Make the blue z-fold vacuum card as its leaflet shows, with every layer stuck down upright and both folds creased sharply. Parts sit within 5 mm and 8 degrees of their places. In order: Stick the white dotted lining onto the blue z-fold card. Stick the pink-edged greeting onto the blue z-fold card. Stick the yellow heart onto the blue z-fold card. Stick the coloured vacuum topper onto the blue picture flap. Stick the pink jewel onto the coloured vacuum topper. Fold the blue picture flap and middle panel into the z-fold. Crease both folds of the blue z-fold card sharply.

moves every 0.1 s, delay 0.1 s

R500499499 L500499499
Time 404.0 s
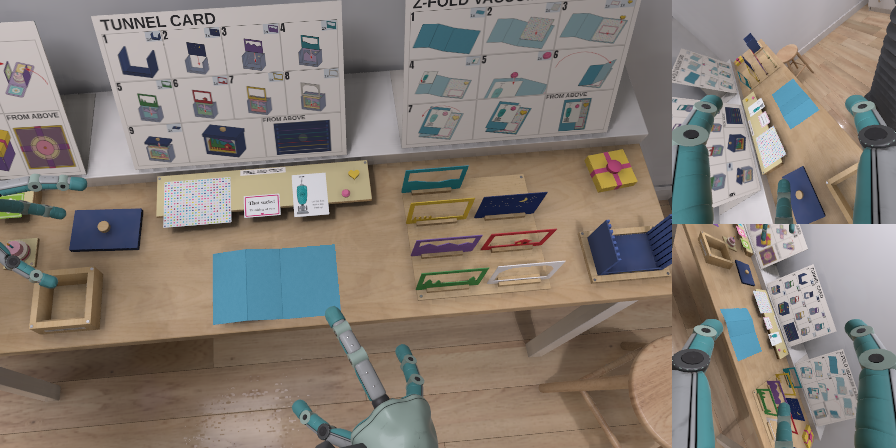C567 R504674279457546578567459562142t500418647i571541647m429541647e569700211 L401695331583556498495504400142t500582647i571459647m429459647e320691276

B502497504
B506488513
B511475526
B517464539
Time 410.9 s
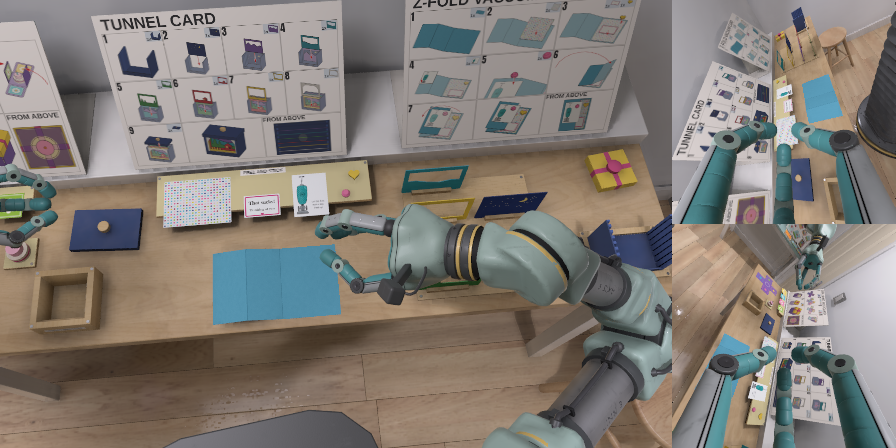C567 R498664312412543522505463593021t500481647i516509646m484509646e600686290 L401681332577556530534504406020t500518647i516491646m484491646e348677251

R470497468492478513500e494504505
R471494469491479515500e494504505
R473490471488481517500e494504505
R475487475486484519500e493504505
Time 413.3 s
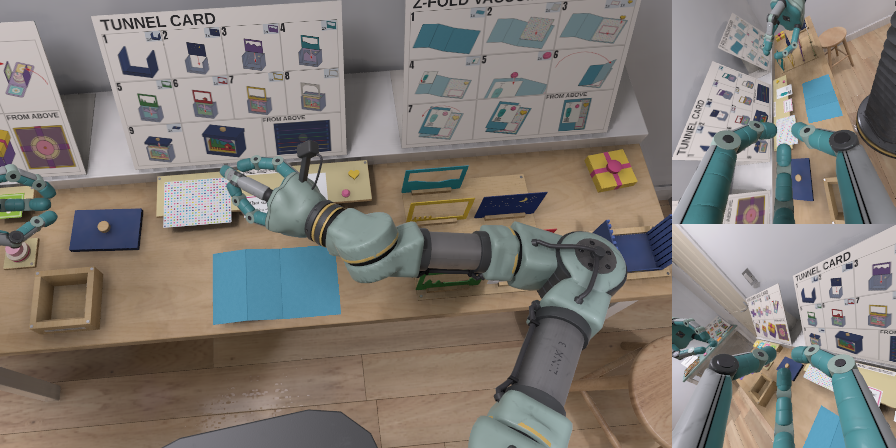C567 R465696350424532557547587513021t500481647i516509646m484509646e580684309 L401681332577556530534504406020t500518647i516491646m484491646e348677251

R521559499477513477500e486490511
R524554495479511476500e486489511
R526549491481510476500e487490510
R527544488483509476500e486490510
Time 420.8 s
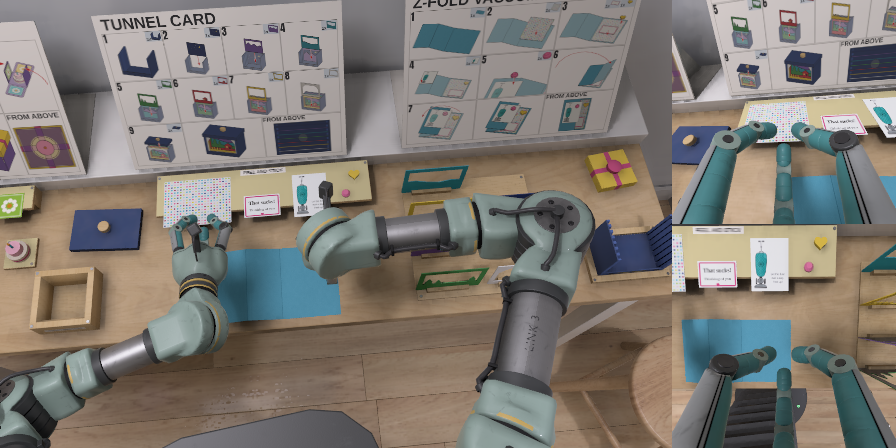C567 R497738337497595531590516460021t500481647i516509646m484509646e568673317 L441744350487546588588463532020t500518647i516491646m484491646e386719266

L511511490493500494500e504501502
L508507492495500496500e503500502
hold
hold
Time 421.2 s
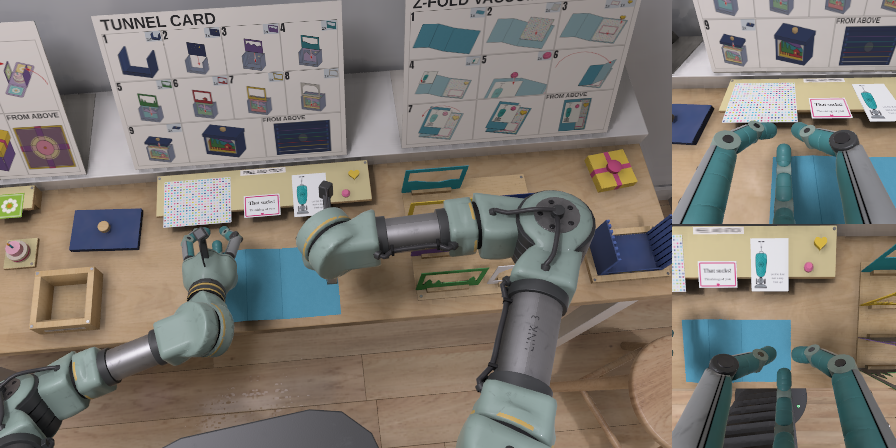C567 R497738337497595531590516460021t500481647i516509646m484509646e568673317 L446749347492555583584459536020t500518647i516491646m484491646e388719267

L500499499500500499500
L500499499
hold
hold
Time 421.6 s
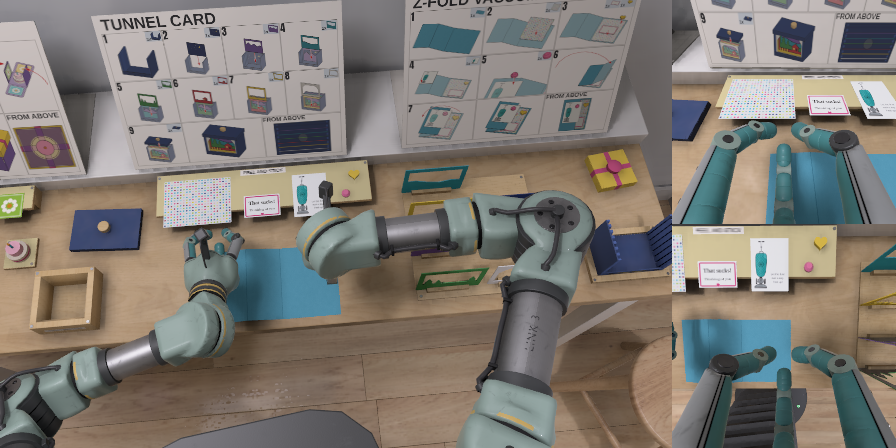C567 R497738337497595531590516460021t500481647i516509646m484509646e568673317 L446750346492556583584458536020t500518647i516491646m484491646e388719267

hold
hold
hold
L499499499
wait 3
L500504505
L500510512
L501517518
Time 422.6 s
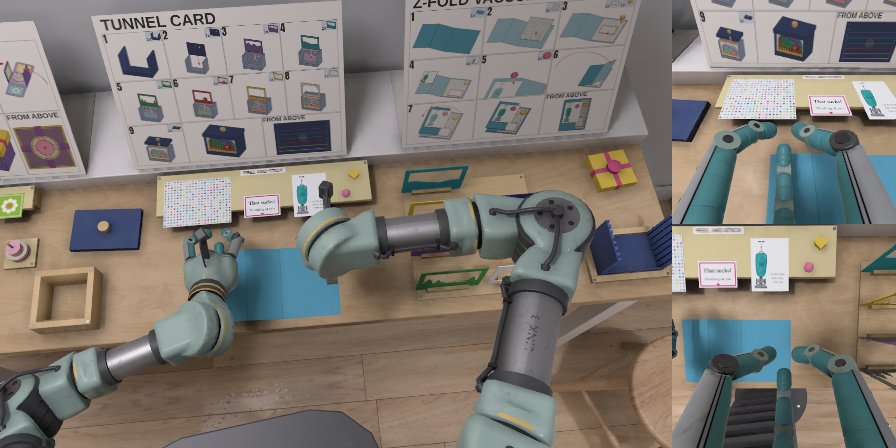C567 R497738337497595531590516460021t500481647i516509646m484509646e568673317 L446751348492556583584459536020t500518647i516491646m484491646e388720267

L502519521
L501517522
L500512521
L499506519
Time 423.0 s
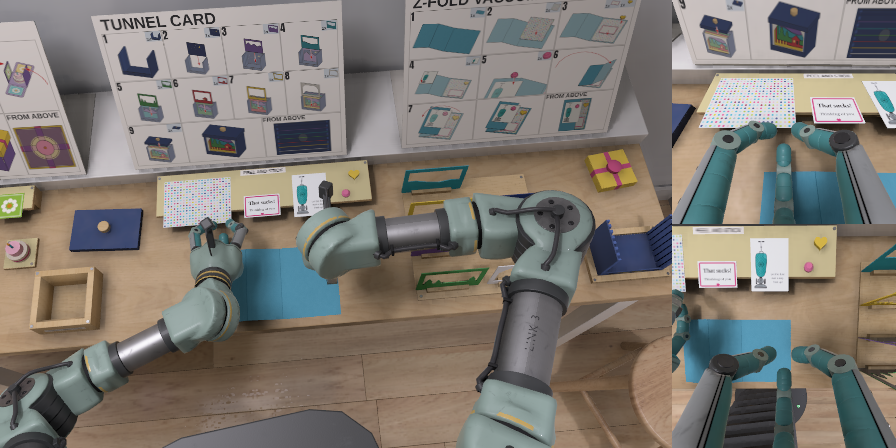C567 R497738337497595531590516460021t500481647i516509646m484509646e568673317 L446757355492556583584459536020t500518647i516491646m484491646e392721267

R499498498 L498502517
L498500515
L499499513
L499499509
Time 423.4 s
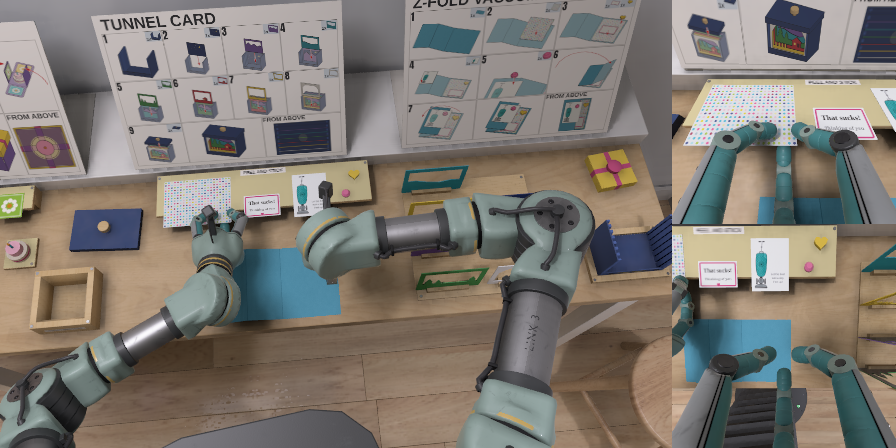C567 R497738337497595531590516460021t500481647i516509646m484509646e568673317 L446759362492556583584458536020t500518647i516491646m484491646e395721270

hold
hold
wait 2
Lt500494500i496502500m504502500
hold
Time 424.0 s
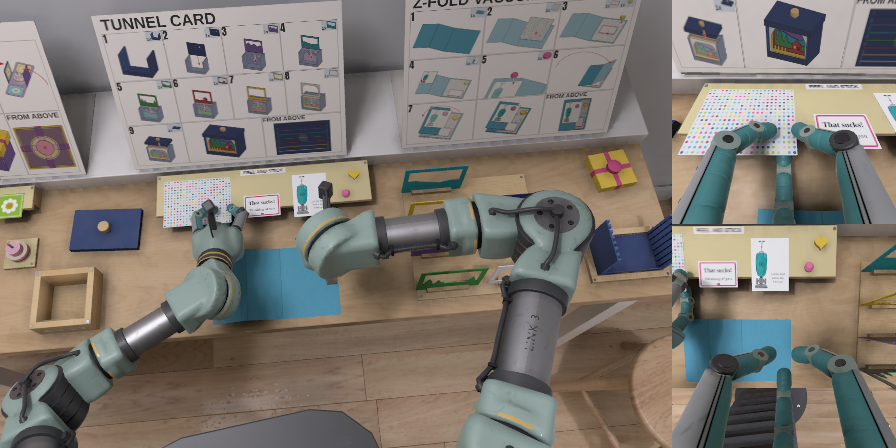C567 R497738337497595531590516460021t500481647i516509646m484509646e568673317 L446759363492556583584458536020t500518647i516491646m484491646e396721270

Li496502500m504502500
Lt500494500i495503500m504503500
Lt500495500m504503500
Lt500500499i495503500m504503500
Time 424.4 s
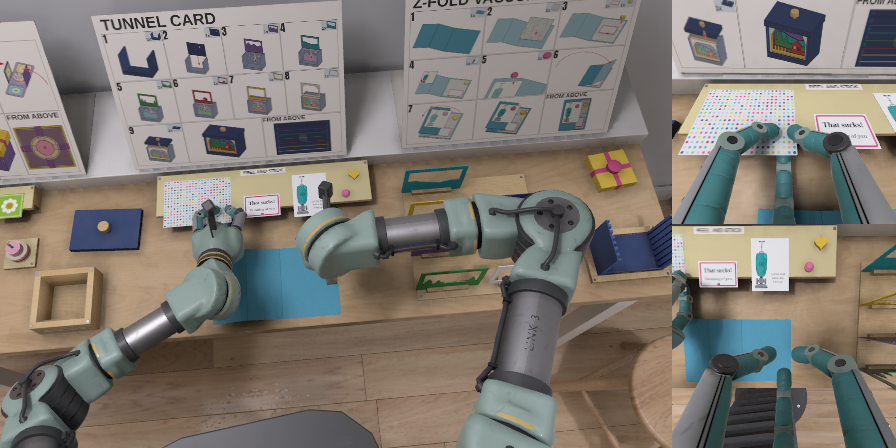C567 R497738337497595531590516460021t500481647i516509646m484509646e568673317 L446759363492556583584458536011t500513647i513493647m488493647e396721270

L499499499i494503500m505503500
Li494503499m501501499
Li492502499
Lt500496499i493501496m505503497
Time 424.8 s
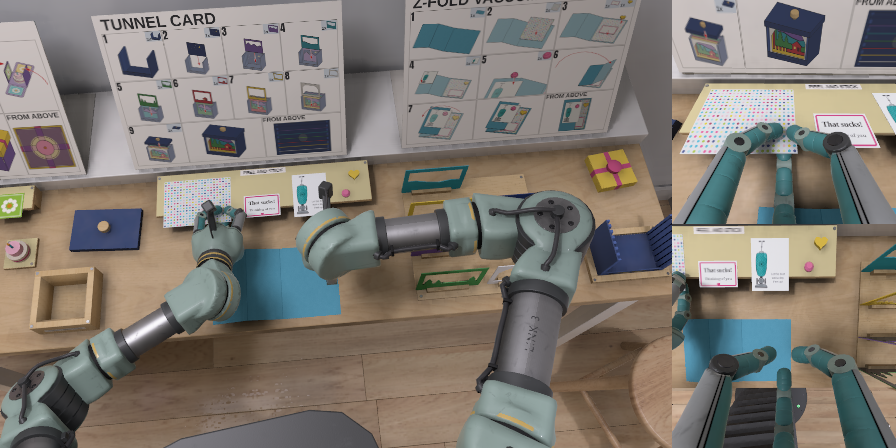C567 R497738337497595531590516460021t500481647i516509646m484509646e568673317 L446758363492556583584458536007t500512646i511497648m491495648e395721270

Lt500493498i489503494m510505495
Lt500493497i490503493
Lm509505495
Li491502495
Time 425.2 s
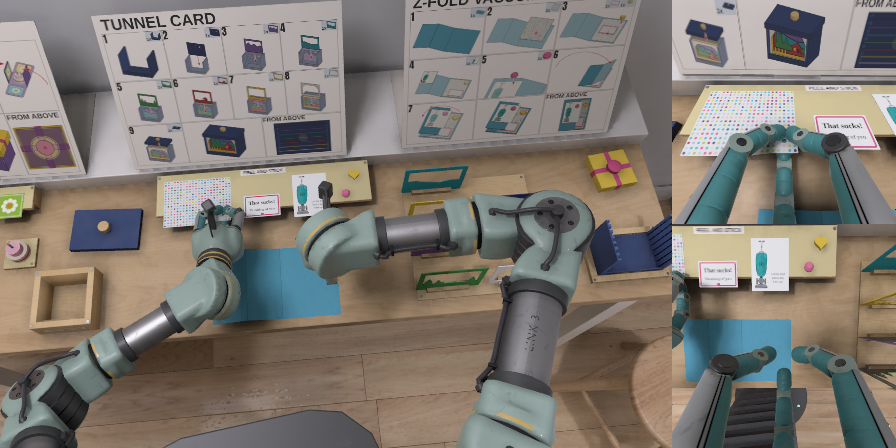C567 R497738337497595531590516460021t500481647i516509646m484509646e568673317 L446758363492555583584458536002t500510646i508499646m492496646e395721270

hold
L500500498t500495498
hold
L500499498
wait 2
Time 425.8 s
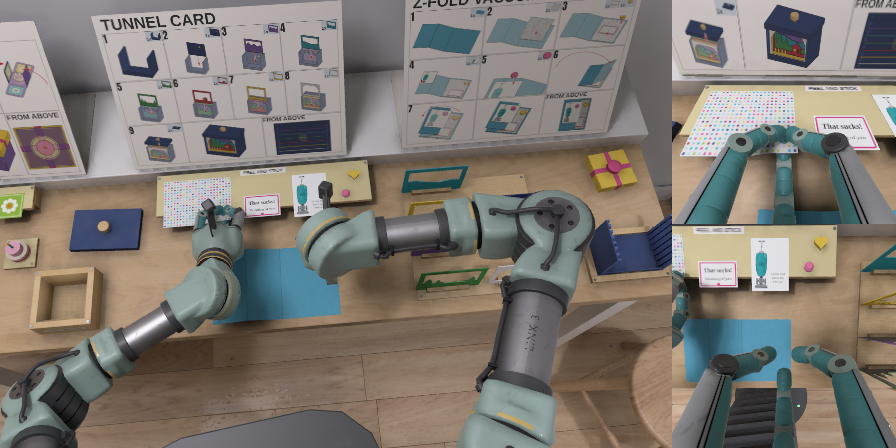C567 R497738337497595531590516460021t500481647i516509646m484509646e568673317 L446758363492556583584458536001t500509646i507499646m493496646e396721270

L500498498
hold
hold
L500498498
L499497498
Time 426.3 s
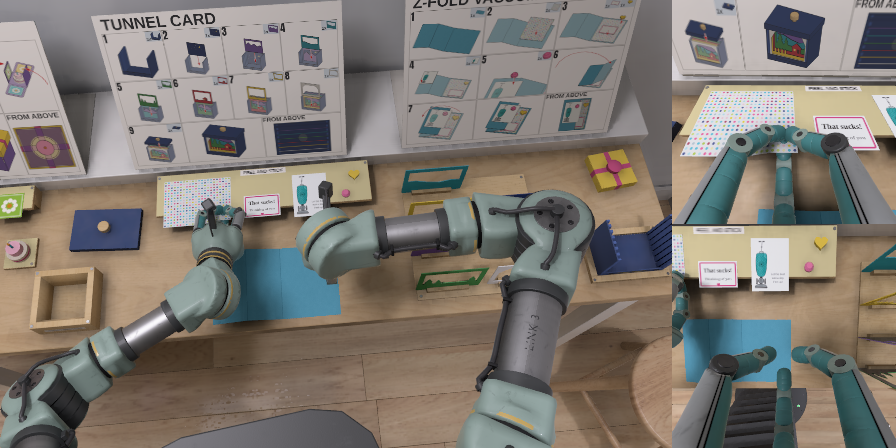C567 R497738337497595531590516460021t500481647i516509646m484509646e568673317 L446758363492556583584458536001t500509646i507499646m493496646e395721270

hold
hold
L500498498
hold
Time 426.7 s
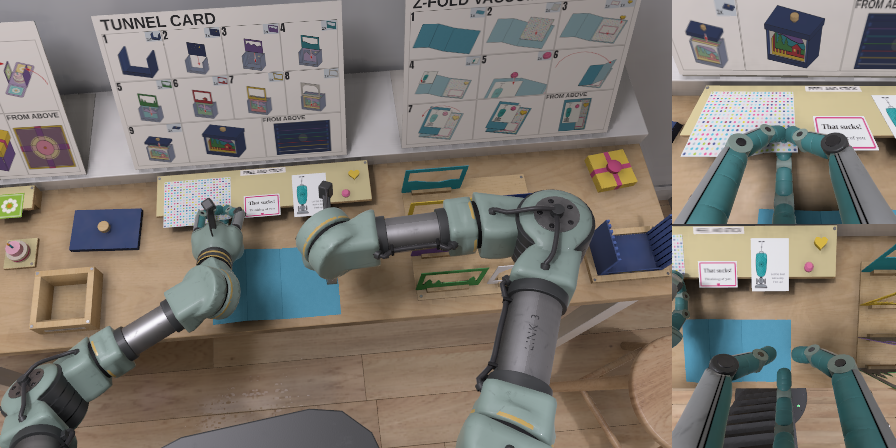C567 R497738337497595531590516460021t500481647i516509646m484509646e568673317 L446758363492556583584458536000t500509646i507499646m493496646e395720270

hold
R504501493t500506499i496498500m504498500 L496490497e495493505
R509503488 L493481497
R514506481t500505500i496498500m504498500 L489472497
R516506478t500501500 L488469497
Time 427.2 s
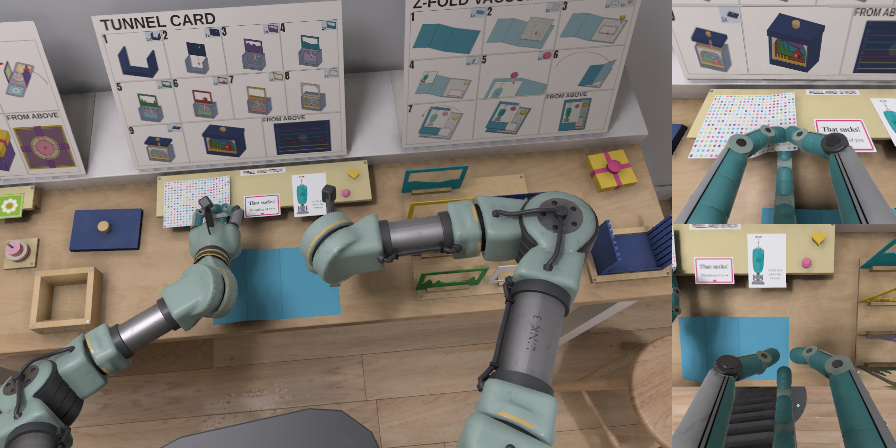C567 R500739335497595531590516460013t500487646i513508646m487508646e571673316 L444754363492556583584458536001t500509646i505498645m490496647e393718272

R515506479t500507497i490494495m510494495 L488467496
R512504483t500502500i498498500m502498500 L489465495
R507502488t500508497i491494495m510494495 L491461490
Rt500498502i503501502m497501502 L494459483501501500500m516508492
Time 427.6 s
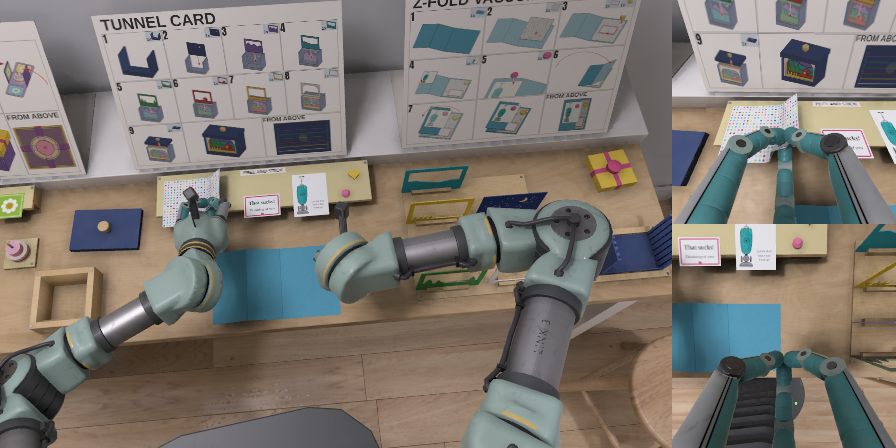C567 R504741329497595531590516460002t500491645i508504645m492504645e575675314 L440743362492556583584458536000t500508645i505497645m491496647e387713273

L500468475502505500500e481487497
Ri503502502m497502502e500504499 L509477470504510499500t500498499i496502498m506503497e480494491
L517486471506515498500
L521493474508519498500
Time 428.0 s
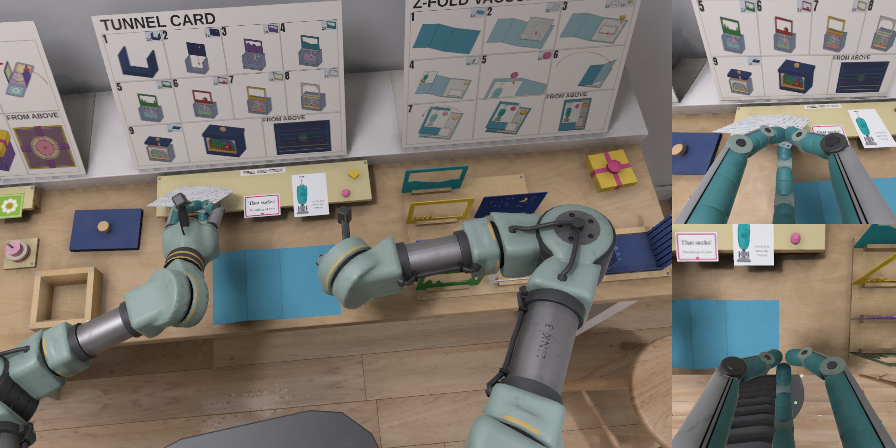C567 R504741328497595531590516460006t500489647i510505646m490505646e575675314 L441735354499553584586457529000t500509645i506498646m492496646e382710271

L524497478509521497500
L525499479510522497500
L524500480510522497500
L524500480509522498500
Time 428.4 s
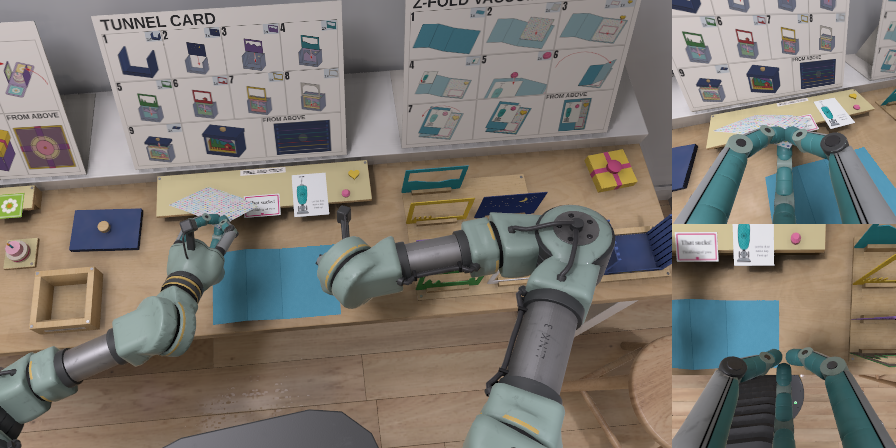C567 R504741328497595531590516460006t500489647i510505646m490506646e575676314 L451734346524543587588453499000t500509645i506498646m492496647e376714262

L525500480508523498500t500497499i494502497m507503496e487498487
L526500480507523499500i495502498m507503497e486489496
L527502478506523500500i494502497m507503496e486480504
L527502477504523501500t500496498i493503496m508504495e487472513
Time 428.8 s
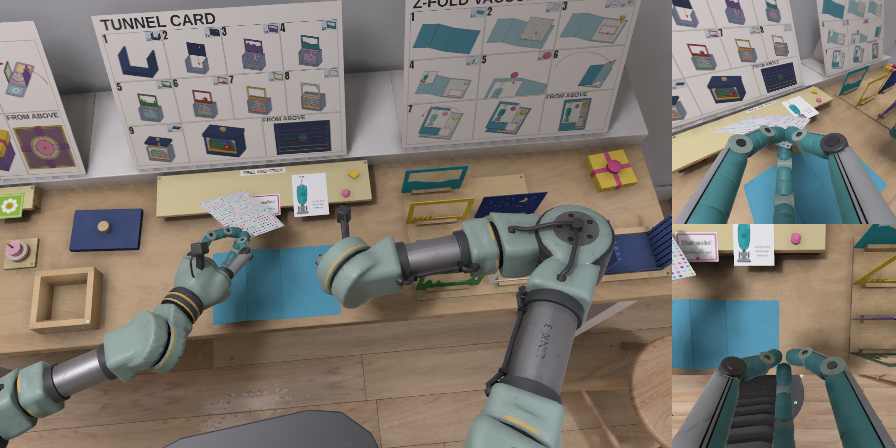C567 R504741328497595531590516460006t500489647i510505646m490506646e575676314 L460734341544536582584452476000t500509646i506498646m492496647e372713259

L528504475502524503500m509505495e490463523
L529504475500524505500e494456531
L528505474498523507500t500496498i493503496e501448539
L528505474496522509500e509441544
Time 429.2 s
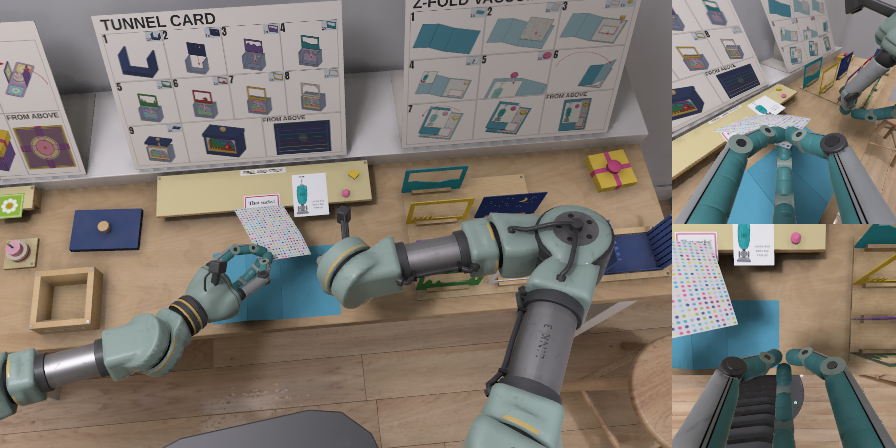C567 R504741328497595531590516460006t500489647i510505646m490506646e575676314 L470736332564536568576456452000t500509645i506498646m492496647e369703265

L527506473495521510500e517438546
L526506474494520511500e525438545
L523506477494518510500e528446539
L518504482495514509500e526457530
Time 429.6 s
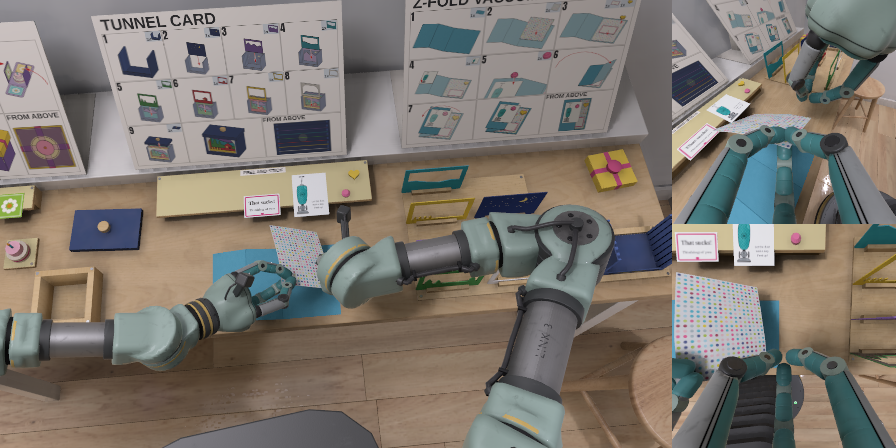C567 R504741328497595531590516460006t500489647i510505646m490506646e575676314 L481739322574548547566462436000t500509645i506498646m492496647e375679283

L511502488497509506500e519472519
L505500493t500497499i494503497m508504496
Lt500498499i495502498m506503497
hold
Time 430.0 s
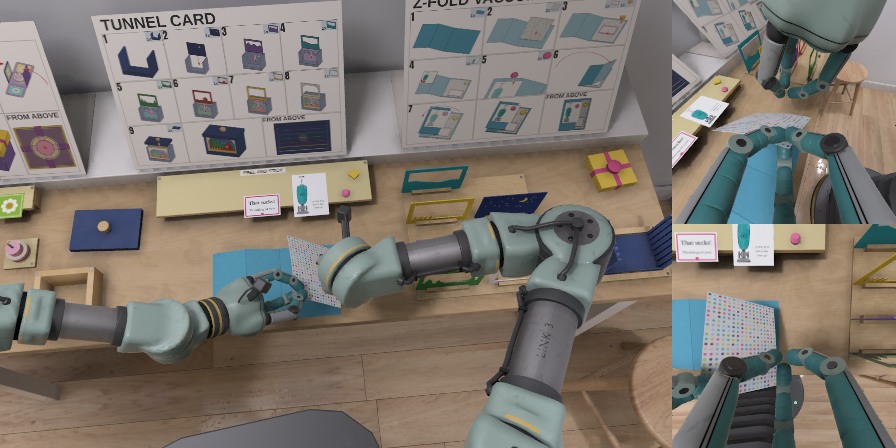C567 R504741328497595531590516460006t500489647i510505646m490506646e575676314 L483740319575553540563463432000t500509646i506498646m492496647e380673287

hold
Li495502497
L500503499502501499500
L499509499507501499500e496519494
